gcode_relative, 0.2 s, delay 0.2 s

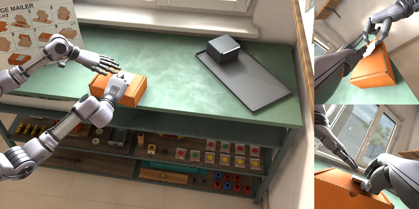R 772 -54 897, 57 52 -63, 63 21 74, 16, tips 15 31 124, 22 63 125, 5 62 126, -11 40 66, -27 37 59. L 741 66 868, 13 -11 -99, -75 63 -17, 28, tips 56 -104 74, 30 -140 101, 5 -153 102, -20 -144 98, -44 -122 85. Base. Camera 302 -908 1866, 41 51 -76, 77 -64 -2

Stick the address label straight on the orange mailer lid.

T1 G91 G1 X-1.2 Y-1.0 Z-1.3 A0.0 B0.0 C0.0 S16.7
T2 G91 G1 X5.4 Y-9.1 Z-8.9 A0.0 B0.0 C0.0 S28.1
